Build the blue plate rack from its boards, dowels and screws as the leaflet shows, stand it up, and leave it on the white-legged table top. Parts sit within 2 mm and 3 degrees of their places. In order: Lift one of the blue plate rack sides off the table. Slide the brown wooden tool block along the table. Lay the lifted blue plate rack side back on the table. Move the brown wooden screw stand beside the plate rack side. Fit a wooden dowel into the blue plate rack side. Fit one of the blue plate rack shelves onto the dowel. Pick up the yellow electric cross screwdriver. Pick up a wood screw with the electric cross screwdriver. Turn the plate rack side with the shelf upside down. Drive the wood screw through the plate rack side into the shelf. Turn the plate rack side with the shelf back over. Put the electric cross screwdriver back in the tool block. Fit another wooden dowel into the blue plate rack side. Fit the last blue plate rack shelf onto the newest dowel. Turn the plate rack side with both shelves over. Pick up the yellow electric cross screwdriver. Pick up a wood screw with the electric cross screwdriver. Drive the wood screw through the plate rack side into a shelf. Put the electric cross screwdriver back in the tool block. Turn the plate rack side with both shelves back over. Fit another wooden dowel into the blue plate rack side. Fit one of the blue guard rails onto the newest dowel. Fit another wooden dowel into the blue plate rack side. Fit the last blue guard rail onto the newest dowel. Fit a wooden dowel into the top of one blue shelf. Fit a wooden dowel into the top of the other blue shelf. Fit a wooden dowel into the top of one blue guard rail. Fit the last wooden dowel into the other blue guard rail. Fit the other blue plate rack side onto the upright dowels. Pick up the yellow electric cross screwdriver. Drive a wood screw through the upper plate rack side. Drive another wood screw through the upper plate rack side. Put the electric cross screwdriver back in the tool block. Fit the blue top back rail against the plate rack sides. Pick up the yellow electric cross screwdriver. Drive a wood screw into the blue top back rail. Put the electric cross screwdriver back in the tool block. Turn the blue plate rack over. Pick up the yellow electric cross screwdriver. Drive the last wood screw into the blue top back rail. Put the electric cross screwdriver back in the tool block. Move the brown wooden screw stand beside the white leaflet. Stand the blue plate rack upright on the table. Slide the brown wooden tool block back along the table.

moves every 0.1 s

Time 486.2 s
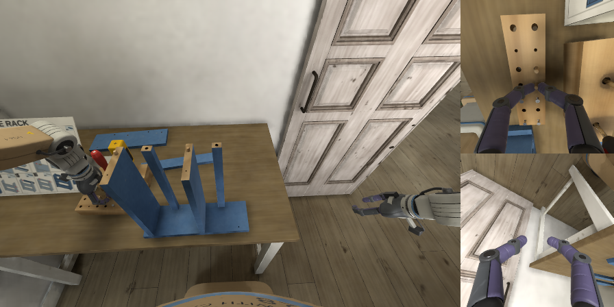C548 R613648324482586548413509451034t500474646i500525646e641553248 L388655335500600500499500600002t500508645i500490646e392552290

Li500519491
hold
hold
L500499499
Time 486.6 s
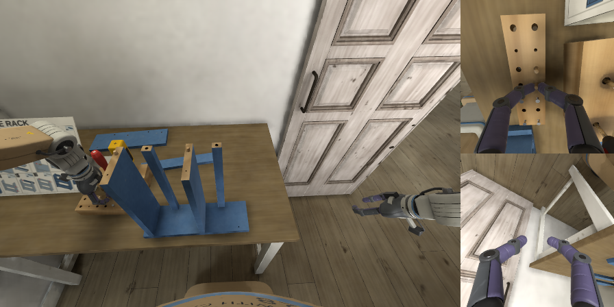C548 R613648324482586548413509451034t500474646i500525646e641553248 L388655335500600501499499600002t500508645i500490646e391552290

L500498499
L499497498t500489495i500516493
L499495498t500494497i500510496
L500493499t500495498i500508497
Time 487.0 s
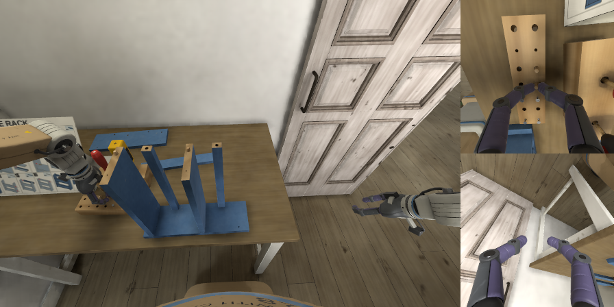C548 R613647323482586548413509451034t500474646i500525646e642553248 L388654335500600501499499600003t500509645i500489646e391551289

L500493499
L500492498
L500491498
L499490499
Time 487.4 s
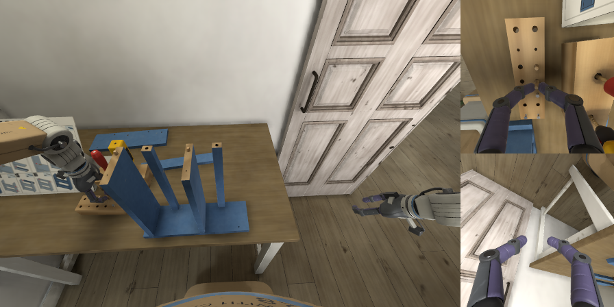C548 R613647323482586548413509451034t500474646i500525646e642553248 L388651335500600501499499600003t500509646i500489646e390549289

L499490498
L499493498
hold
hold
hold
